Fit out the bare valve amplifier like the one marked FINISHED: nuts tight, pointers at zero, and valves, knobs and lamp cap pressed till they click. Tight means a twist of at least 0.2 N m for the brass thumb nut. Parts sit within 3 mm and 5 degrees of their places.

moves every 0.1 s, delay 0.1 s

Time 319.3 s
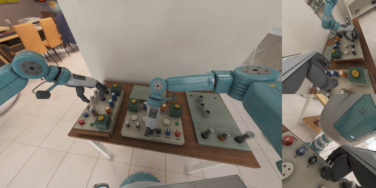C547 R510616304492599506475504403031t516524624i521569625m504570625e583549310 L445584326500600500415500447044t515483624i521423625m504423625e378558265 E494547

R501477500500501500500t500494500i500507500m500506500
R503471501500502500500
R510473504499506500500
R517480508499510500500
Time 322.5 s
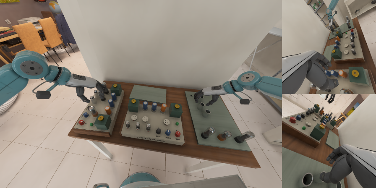C547 R593615344500600500412500548043t515518624i521576625m504576625e628545269 L445585326500600500415500447044t515483624i521423625m504423625e378558265 E494547

R506503503
R502501501
R500500500500501500500
Re500496502
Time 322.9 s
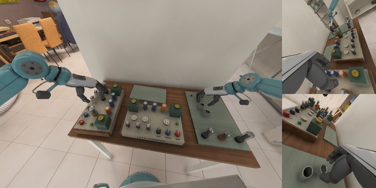C547 R597617346501600500416500555043t515518624i521576625m504576625e628545269 L445585326500600500415500447044t515483624i521423625m504423625e378558265 E494547

R500500500500500500500
hold
hold
R500503500
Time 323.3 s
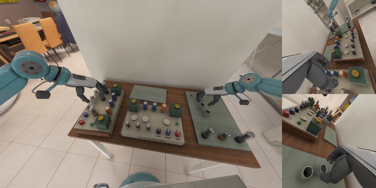C547 R597617346500600500417500555043t515518624i521576625m504576625e628544269 L445584325500600500415500447044t515483624i521423625m504423625e378558265 E494547

R499508501t500504500i500497500m500497500
R499513501t500506500i500495500m500495500
R500516501t500506500
R500514500t500505500i500495500m500495500
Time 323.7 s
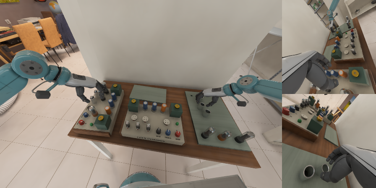C547 R597621346500600500416500555036t515522624i521573625m504573625e628545270 L445584325500600500415500447044t515483624i521423625m504423625e378558265 E494547

R500509500t500504500i500495500m500495500
Rt500504500i500495500m500495500
Rt500504500i500495500m500495500
Rt500499500i500498500m500495500
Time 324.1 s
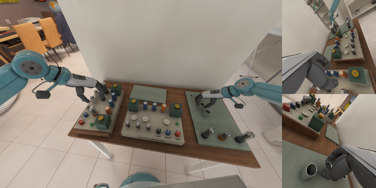C547 R597624346500600500416500555026t515526625i521567625m504567625e627546271 L445584325500600500415500447044t515483624i521423625m504423625e378558265 E494547

Rt500502500m500499500
Rt500508498i500496499m500499499
Rt501514496i500494498m500499498
R497495499t501511497i500495498
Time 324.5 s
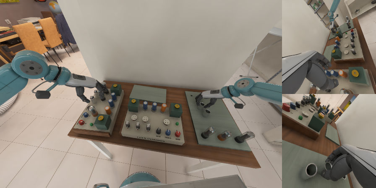C547 R597624346500600500416500555024t515527625i521566625m504566625e627546271 L445584325500600500415500447044t515483624i521423625m504423625e378558265 E494547

R492489497i500493499m501496499
R483479494t500509498i500493498
R473472492500501501500i500492498
R465467489t500510498m500495499
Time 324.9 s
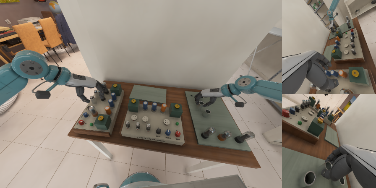C547 R590616344500600500417500555023t515528624i521566625m504566625e629544268 L445584325500600500415500447044t515483624i521423625m504423625e378558265 E494547

R460466487t501512497
R458466487500501500500t501514497i499492498m500495498
R457466487
R456468486
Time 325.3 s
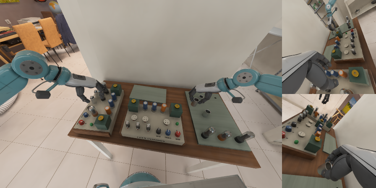C547 R575604339500600501417500556023t515528624i521566625m504566625e630541266 L445584325500600500415500447044t515483624i521423625m504423625e378558265 E494547

R455470486
R453477485499501501500e494489515
R451484484e491490519
R449492484500502500500
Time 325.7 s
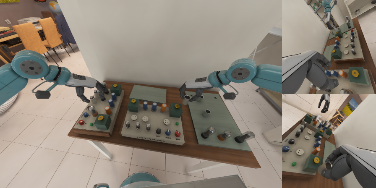C547 R556592333500600500418500557023t515528625i521566625m504566625e628538270 L445584325499600500415500447044t515483624i521423625m504423625e378558265 E494547

R448498483
R447501483
R446503483499501501500
R446503483e469495538
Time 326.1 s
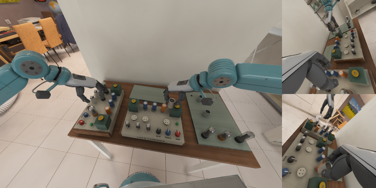C547 R534592326501600500419500558023t515528625i521566625m504566625e621536282 L445584325499600500415500447044t515483624i521423625m504423625e378558265 E494547

R447503483500501501500e463496538
R447503483e459499537
R447504482500502501500e452502536
R447504483
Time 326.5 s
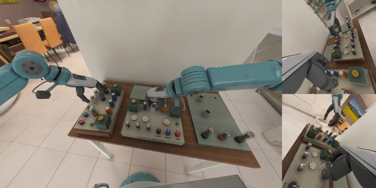C547 R511593318500600500420500560023t515528625i521566625m504566625e606535298 L445584326499600500415500447044t515483624i521423625m504423625e378558265 E494547

R447505483
R449507484500501500500
R454509486
R466508489e460506510
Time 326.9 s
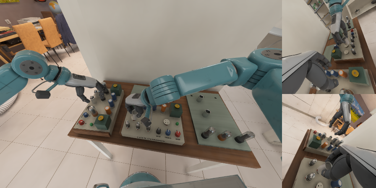C547 R490596311500600500421500561023t515528625i521566625m504566625e583537310 L445584325499600500415500447044t515483624i521423625m504423625e378558265 E494547

R478506492500501501500e474503505
R490503496
R497502499
hold
